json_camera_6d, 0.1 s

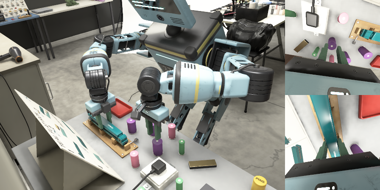R -156 117 957, 8 85 52, 74 -40 54, 33. L 40 135 807, 9 85 52, -65 -34 67, 28. Base. Camera 644, -8 -85 -52
{"right": {"position": [-0.156, 0.117, 0.957], "rotation": [-0.663, -0.343, 0.665, 0.744, -0.401, 0.535], "gripper": 0.033}, "left": {"position": [0.040, 0.135, 0.807], "rotation": [-0.751, 0.398, -0.528, -0.655, -0.341, 0.674], "gripper": 0.028}, "base": [0.000, 0.000, 0.000]}

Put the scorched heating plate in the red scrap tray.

{"right": {"position": [-0.157, 0.106, 0.951], "rotation": [-0.664, -0.342, 0.665, 0.743, -0.401, 0.535], "gripper": 0.001}, "left": {"position": [0.032, 0.132, 0.812], "rotation": [-0.715, 0.415, -0.562, -0.693, -0.320, 0.646], "gripper": 0.032}, "base": [0.000, 0.000, 0.000]}
